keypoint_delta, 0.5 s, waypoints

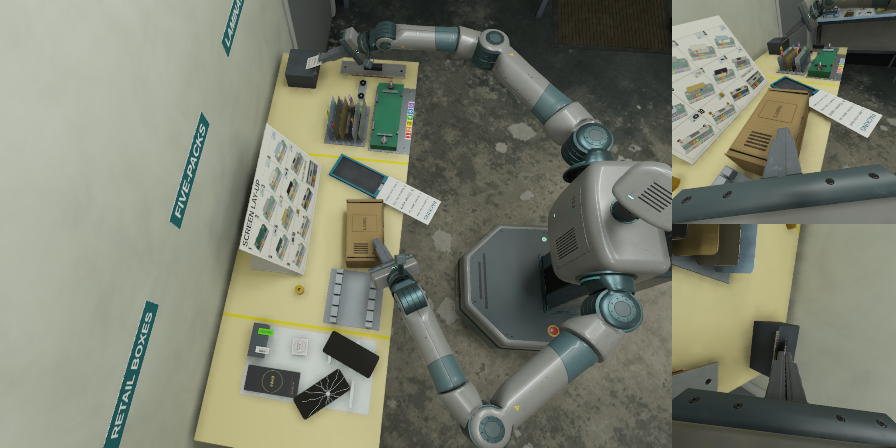R -142 1251 1086, -86 50 13, -49 -87 7, 0. L 32 1254 383, -30 58 76, 93 1 36, 0. Base. Camera 1360, -7 94 34, 100 7 0

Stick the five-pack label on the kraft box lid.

R525465407500500495500500495 L500504501501501498501502498 B500500500
